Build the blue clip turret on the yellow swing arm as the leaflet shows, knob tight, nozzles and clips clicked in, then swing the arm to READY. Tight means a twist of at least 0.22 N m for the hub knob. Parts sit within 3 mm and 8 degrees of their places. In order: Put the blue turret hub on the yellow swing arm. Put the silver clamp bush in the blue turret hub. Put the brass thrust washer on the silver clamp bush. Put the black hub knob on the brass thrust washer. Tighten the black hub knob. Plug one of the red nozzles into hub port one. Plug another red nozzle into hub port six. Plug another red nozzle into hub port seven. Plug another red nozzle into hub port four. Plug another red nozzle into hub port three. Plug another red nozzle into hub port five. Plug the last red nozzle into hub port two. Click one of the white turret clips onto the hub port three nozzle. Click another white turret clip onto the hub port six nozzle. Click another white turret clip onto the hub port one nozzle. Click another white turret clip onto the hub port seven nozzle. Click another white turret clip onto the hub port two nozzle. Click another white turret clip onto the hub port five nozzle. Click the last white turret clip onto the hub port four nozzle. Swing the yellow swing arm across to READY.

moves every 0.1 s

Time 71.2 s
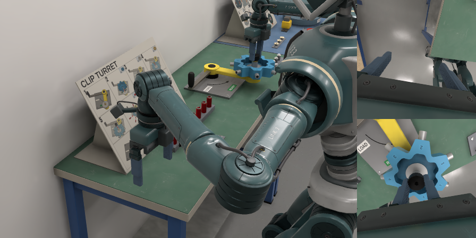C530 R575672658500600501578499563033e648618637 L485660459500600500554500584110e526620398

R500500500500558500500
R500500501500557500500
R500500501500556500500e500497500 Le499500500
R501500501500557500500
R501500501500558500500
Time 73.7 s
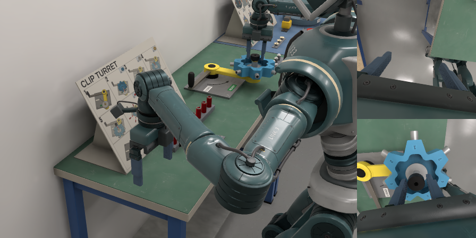C530 R576672658500600501598500481044e648618637 L485660459500600500554500584110e525621398

R500500500500446500500
R500500500500446500500
R500500500501445500500e500497500 Le499500500
R500500500501446500500
R500500500500446500500
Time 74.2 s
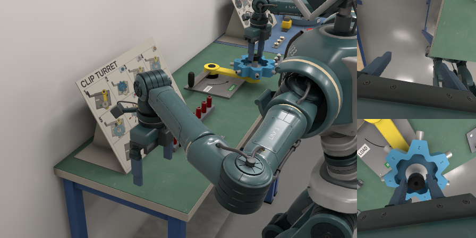C530 R575672658500600501567499574044e648618636 L485660459500600500554500584110e525621398

R500500500500446499500
R500500500500446500500
R500500500500446500500
R500500500500446500500
R499500500500446500500
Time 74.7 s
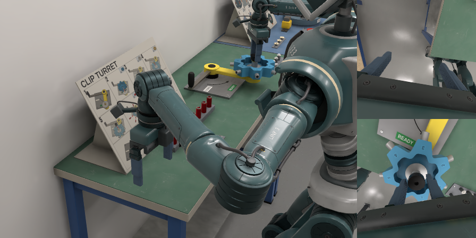C530 R575672658500600501471499596044e648618636 L485660459500600500554500584110e525621398

R500500500500446499500
R500500500500446499500e499497500 Le499500500
R500500500500446500500
R500500500500446500500
R501500500500446500500
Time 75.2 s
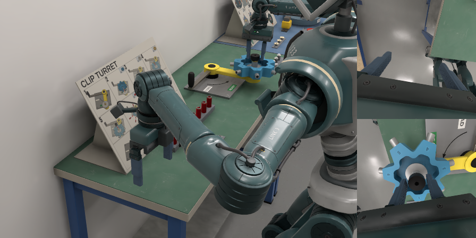C530 R575672658500600501403500525044e648618636 L485660459500600500554500584110e525621398

R500500500500445500500
R500500500500446499500
R500500500500446499500
R500500500500449500494
R500500500500468500500
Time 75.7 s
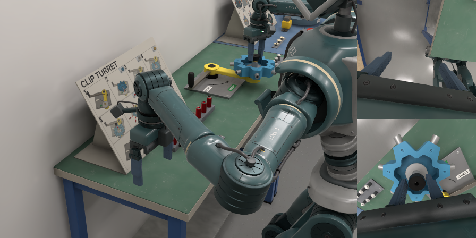C530 R576672658500600501424500435038e648618636 L485660459500600500554500584110e525621398

hold
R499500500500499500494
R500500500
R500500500500500500494
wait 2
R500500500500504500500
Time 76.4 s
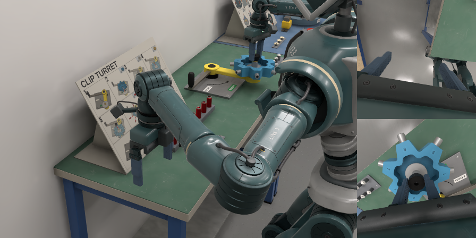C530 R575672658500600501426501432034e648618636 L485660459500600500554500584110e525621398

R500500500500525500500e500496500 Le499500500
R500500500500547500500
R500500500500556500500
R500500501500559500500
R501500501500559500500
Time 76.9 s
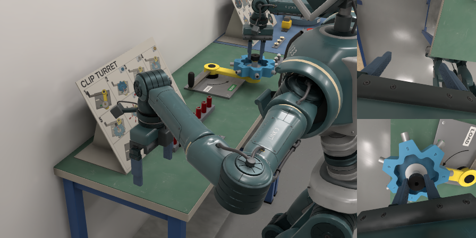C530 R575672658500600501401500517034e648618637 L485660459500600500554500584110e525621398

R501500501500559500500
R501500500500558500500
R501500500500558501500
R501500500500559501500
R501500500500559500500e500497500 Le499500500
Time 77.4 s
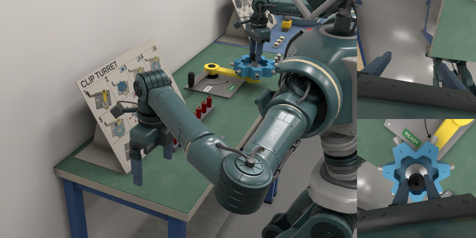C530 R575672658500600501471499596034e648618637 L485660459500600500554500584110e525621398

R501500500500558500500
R501500500500558500500
R501500500500559500500
R501500500500559500500
R501500500500559500500
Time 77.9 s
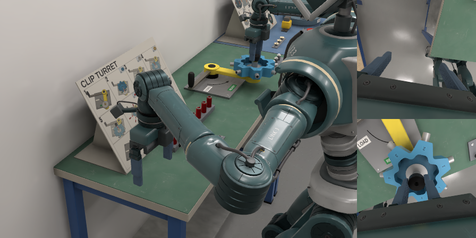C530 R575672658500600501572499569034e648618637 L485660459500600500554500584110e525621398

R501500500500559500500
R501500500500559500500
R501500500500559500500e501497500 Le499500500
R501500500500560500500
R501500500500556500504
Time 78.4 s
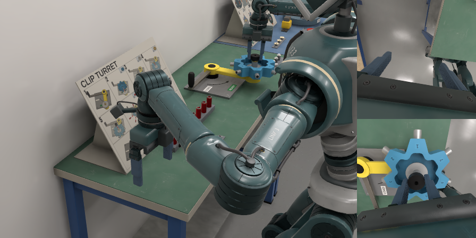C530 R575672658500600501595500467034e648618637 L485660459500600500554500584110e525621398

R501500501500535500500
R501500501500512500504
hold
R501501500500501500504
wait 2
R501501501500518500500
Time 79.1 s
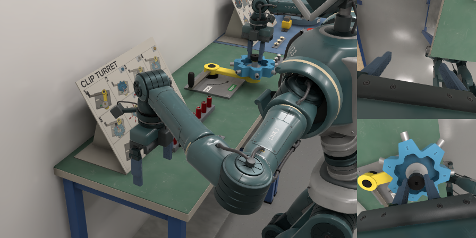C530 R575672658500600501586501449034e648618637 L485660459500600500554500584110e525621398

R501500501500535500500
R501500500500541500504
R500500500500541500500
R500500500500541500500
R499500499500538501500
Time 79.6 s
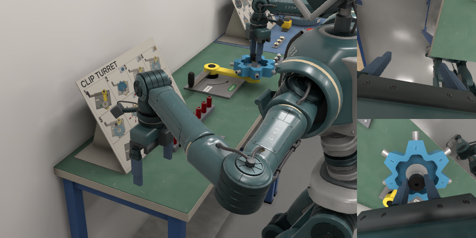C530 R576672658500600501532501405034e648618637 L485660459500600500554500584110e525621398

R499500500500523500504
R500500500500509500504
hold
hold
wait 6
R501501500
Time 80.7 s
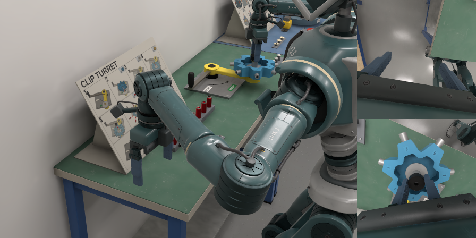C530 R575672658500600501512501401035e648618637 L485660459500600500554500584110e525621398

hold
hold
R501501500500500500516
hold
hold
hold
